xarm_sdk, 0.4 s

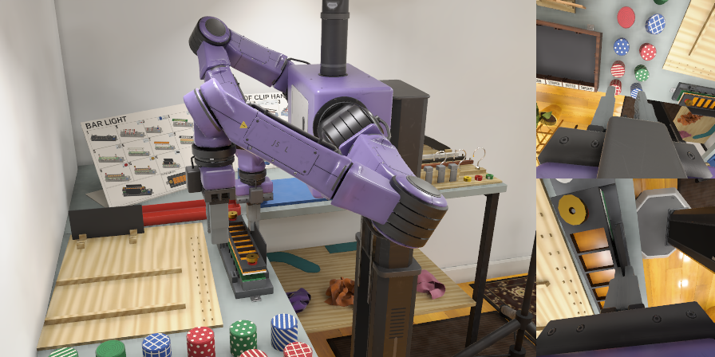R 240 -32 920, 0 0 -100, -99 -11 0, 2. L 350 421 1132, 0 0 -100, 10 -99 0, 32. Base. Camera 378 1251 1540, -13 -93 -36, -99 14 -1
right.set_servo_cartesian([240.4, -31.6, 920.2, -180.0, 0.2, -83.8])
right.set_gripper_position(17)
left.set_servo_cartesian([349.7, 420.7, 1132.3, 179.8, 0.0, 6.0])
left.set_gripper_position(289)
base.move(0.0, 0.0, 0.0)

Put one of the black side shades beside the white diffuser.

right.set_servo_cartesian([240.5, -31.4, 920.1, -180.0, 0.1, -83.7])
right.set_gripper_position(153)
left.set_servo_cartesian([349.6, 420.6, 1132.4, 179.8, 0.0, 6.0])
